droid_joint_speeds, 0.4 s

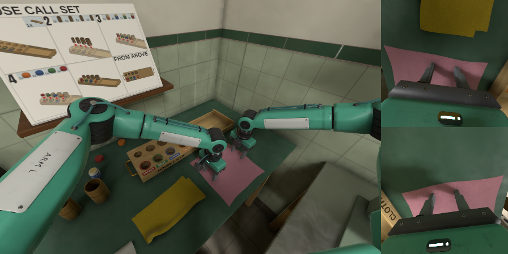R joints 99 50 -123 99 92 -64 -72, 584 -318 836, 0 1 -100, -87 -49 0, 50. L joints 93 -5 -112 86 95 -68 29, 488 -149 836, -1 1 -100, 87 49 0, 50. Torso joints 614. Base. Head -8 40. Camera 140 -14 1415, 76 -10 -65, -14 -99 0

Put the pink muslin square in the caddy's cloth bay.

[-0.02, 0.00, 0.00, 0.00, -0.02, 0.02, 0.01, 0.55, -0.02, 0.00, -0.01, 0.00, -0.01, 0.01, 0.00, 0.55, 0.000, 0.000, 0.000, 0.000, 0.00, 0.00]
